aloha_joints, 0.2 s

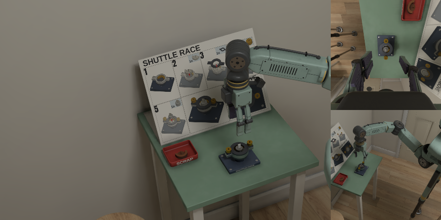R joints 14 103 -76 91 104 -103 -27, 662 291 174, 0 1 -100, 95 30 0, 70. Torso joints 617. Base. Camera -592 478 1304, 77 2 -64, -5 -99 -9
[0.237, 1.805, -1.324, 1.589, 1.816, -1.799, -0.464, 0.58, 0.617, 0.000, 0.000, 0.000]

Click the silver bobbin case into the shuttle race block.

done
